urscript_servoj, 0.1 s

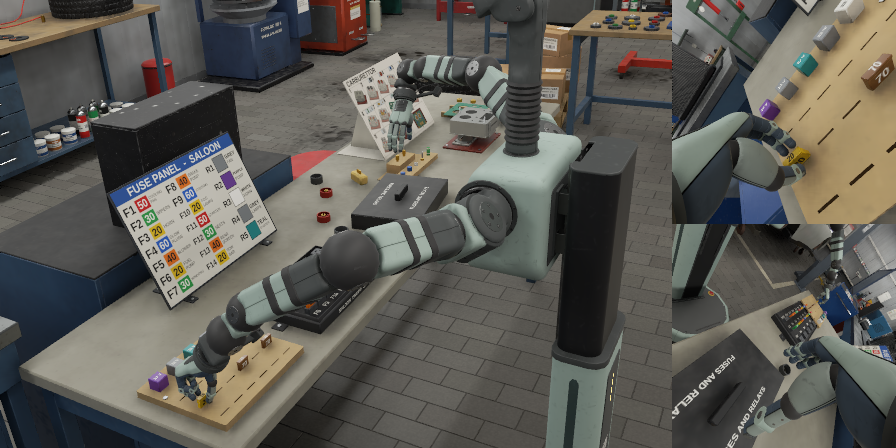R joints 123 40 11 45 4 -96 -125, 519 -426 196, 0 0 -100, -14 99 0, 81, tips 13 -10 103, 18 89 104, 3 90 105, -11 90 102. L joints 141 71 2 86 16 -8 -72, 484 528 21, 0 0 -100, -100 -2 0, 20, tips 12 -23 104, 20 -55 105, 5 -56 105, -8 -34 55. Torso joints 720. Base. Camera -356 1321 920, 48 -75 -44, -86 -51 -6
servoj([2.1544, 0.6976, 0.1989, 0.7814, 0.0662, -1.6748, -2.1799]) # right
rq_move(0) # right
set_thumb([0.013, -0.010, 0.103]) # right
set_index([0.018, 0.089, 0.104]) # right
set_middle([0.003, 0.090, 0.105]) # right
set_ring([-0.011, 0.090, 0.102]) # right
servoj([2.4671, 1.2361, 0.0347, 1.5069, 0.2734, -0.1327, -1.2480]) # left
rq_move(192) # left
set_thumb([0.012, -0.023, 0.104]) # left
set_index([0.020, -0.055, 0.105]) # left
set_middle([0.005, -0.056, 0.105]) # left
set_ring([-0.008, -0.034, 0.055]) # left
set_torso([0.720])
set_base([0.000, 0.000, 0.0000])

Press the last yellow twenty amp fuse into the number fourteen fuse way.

servoj([2.4655, 1.2379, 0.0340, 1.5123, 0.2710, -0.1265, -1.2481]) # left
rq_move(212) # left
set_thumb([0.012, -0.027, 0.104]) # left
set_index([0.020, -0.051, 0.105]) # left
set_middle([0.005, -0.052, 0.105]) # left
